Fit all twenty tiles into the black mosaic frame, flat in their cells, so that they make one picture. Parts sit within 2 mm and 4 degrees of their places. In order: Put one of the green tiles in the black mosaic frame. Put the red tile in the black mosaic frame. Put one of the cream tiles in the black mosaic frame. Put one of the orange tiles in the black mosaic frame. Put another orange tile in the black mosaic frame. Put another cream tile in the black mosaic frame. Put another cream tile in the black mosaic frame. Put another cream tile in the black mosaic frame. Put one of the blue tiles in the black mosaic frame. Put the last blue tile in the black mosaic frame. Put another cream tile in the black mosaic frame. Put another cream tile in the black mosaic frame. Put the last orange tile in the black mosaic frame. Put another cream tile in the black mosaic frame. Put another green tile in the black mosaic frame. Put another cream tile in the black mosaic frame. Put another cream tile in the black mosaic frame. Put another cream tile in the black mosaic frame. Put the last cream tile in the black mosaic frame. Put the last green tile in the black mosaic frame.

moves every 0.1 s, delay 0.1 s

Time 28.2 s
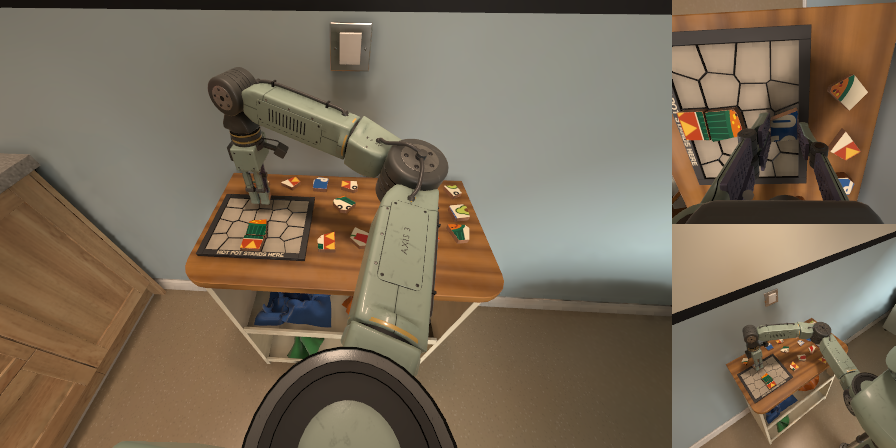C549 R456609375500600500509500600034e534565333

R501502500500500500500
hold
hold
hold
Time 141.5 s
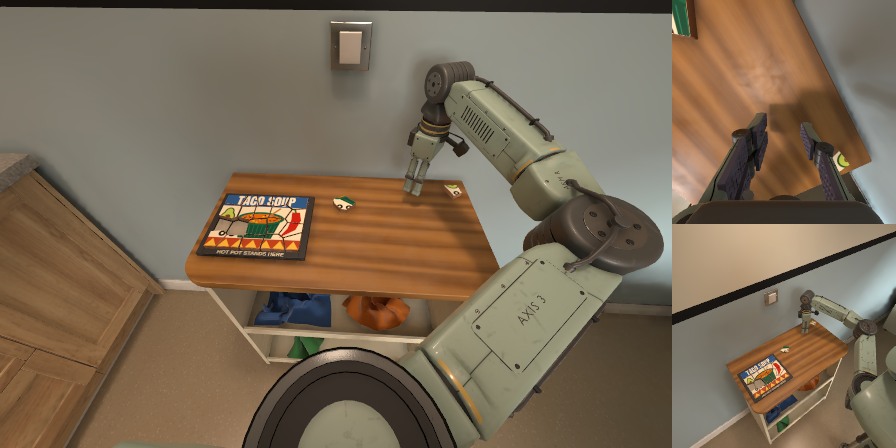C549 R565607385499600500568501573043e580562298

R554503511500531499500
R546505510500526499500
R532508508500519499500
R517509504501510499500
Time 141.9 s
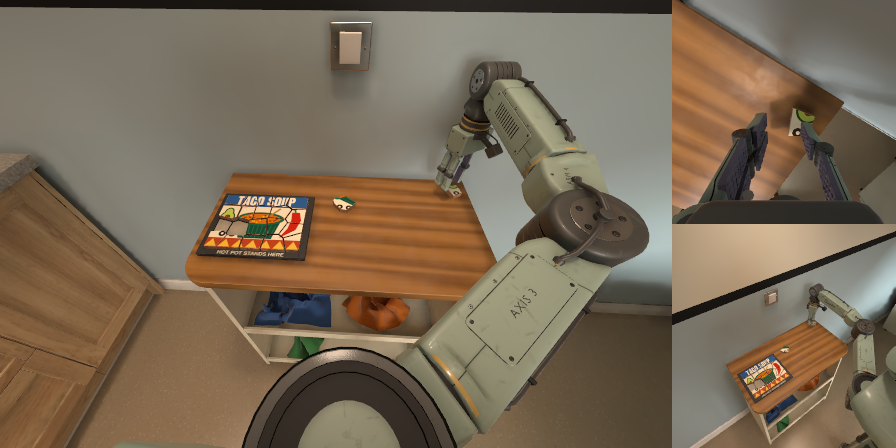C549 R585608389499600499591501541043e578562301

R505509502501503499500
R500506501
R499503501
hold
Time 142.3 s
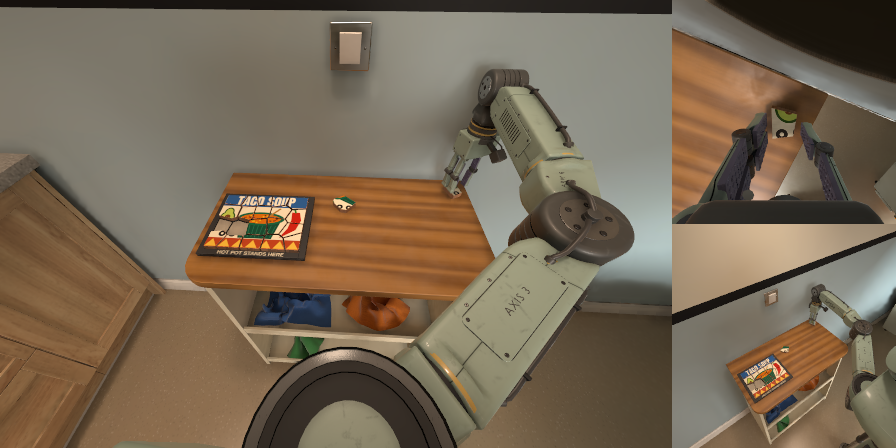C549 R590611390500600500595500532043e578564302

hold
R499505500
R500510500
R500510500
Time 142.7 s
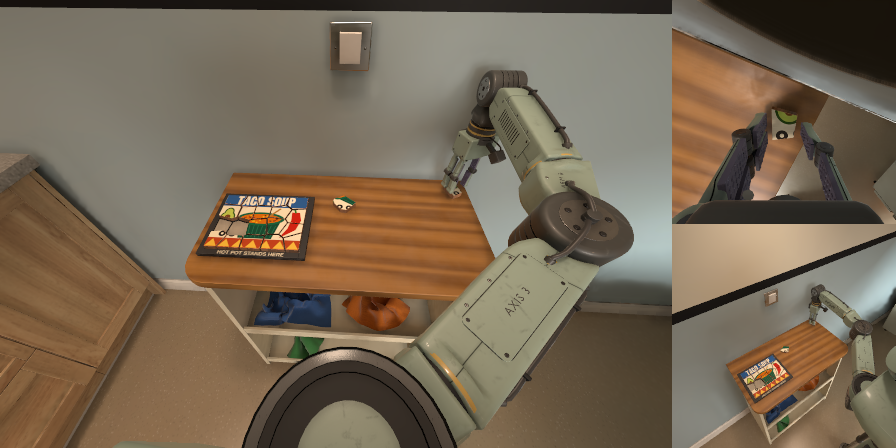C549 R589613390500600500595500532043e578566301

R500507500500499500500
R500504500
R500502500500500500487
hold
